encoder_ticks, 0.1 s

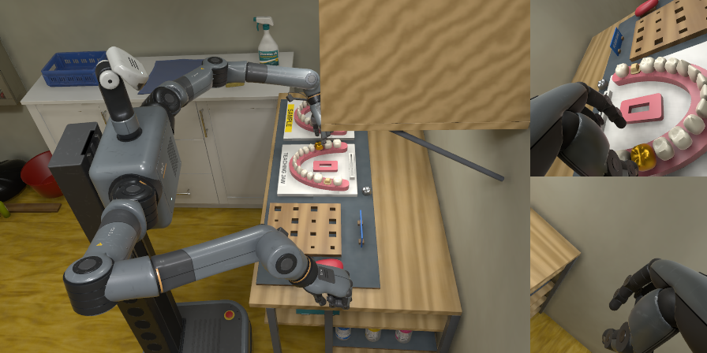R joints 85 114 -85 120 88 -50 30, 540 -428 331, 0 -1 -100, 100 -1 0, 13, tips 17 26 123, 25 66 125, 6 44 75, -13 40 67. L joints 46 73 -53 69 122 -63 -72, 596 420 103, 1 -1 -100, -43 90 -1, 27, tips 16 -16 123, 26 -75 125, 6 -44 67, -13 -42 59. Torso joints 771. Camera 473 -1008 1270, -6 73 -69, 100 -1 -9
3011,3343,1084,3416,3050,1482,2395,13,17,26,123,25,66,125,6,44,75,-13,40,67,2577,2874,1444,2835,3437,1333,1228,27,16,-16,123,26,-75,125,6,-44,67,-13,-42,59,771

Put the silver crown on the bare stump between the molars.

3009,3339,1082,3411,3050,1483,2394,13,17,25,123,25,67,125,6,43,74,-13,40,67,2613,2846,1440,2873,3389,1364,1282,31,17,-14,123,27,-78,125,6,-44,73,-13,-41,64,771
